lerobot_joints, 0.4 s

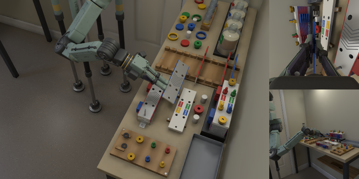R joints 93 51 -70 121 76 -59 77, 753 -154 116, 82 40 -42, -37 -18 -91, 4. Torso joints 593. Base. Camera 1169 -644 889, -48 40 -78, 65 76 -1
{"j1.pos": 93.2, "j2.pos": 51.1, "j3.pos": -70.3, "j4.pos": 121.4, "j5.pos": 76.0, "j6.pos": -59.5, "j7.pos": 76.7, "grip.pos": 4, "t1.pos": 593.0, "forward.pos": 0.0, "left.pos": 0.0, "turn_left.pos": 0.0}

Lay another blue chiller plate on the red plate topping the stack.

{"j1.pos": 103.4, "j2.pos": 37.7, "j3.pos": -69.6, "j4.pos": 114.0, "j5.pos": 93.8, "j6.pos": -54.1, "j7.pos": 47.5, "grip.pos": 0, "t1.pos": 592.7, "forward.pos": 0.0, "left.pos": -0.2, "turn_left.pos": 0.0}
